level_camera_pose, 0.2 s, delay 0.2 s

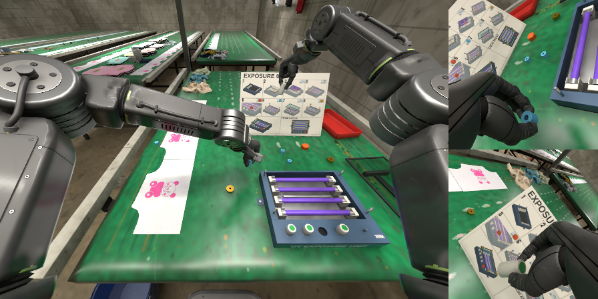R 222 194 570, 0 100 0, -34 0 94, 8, tips 13 25 104, 13 53 105, 6 38 52, -9 36 47, -18 35 43. L 83 364 342, 0 100 0, -64 0 -77, 10, tips 13 -27 104, 20 -49 105, 6 -50 105, -9 -36 47, -18 -35 42. Base. Head 0 42. Camera 471, 0 67 74, 100 0 0
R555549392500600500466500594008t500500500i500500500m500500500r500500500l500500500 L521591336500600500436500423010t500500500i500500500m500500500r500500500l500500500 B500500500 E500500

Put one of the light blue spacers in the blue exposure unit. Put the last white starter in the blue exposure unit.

R556550389501600501461500592000t501513496i502487496 L524589335500600500436500423000t502486496i498508497m500506498 E499500
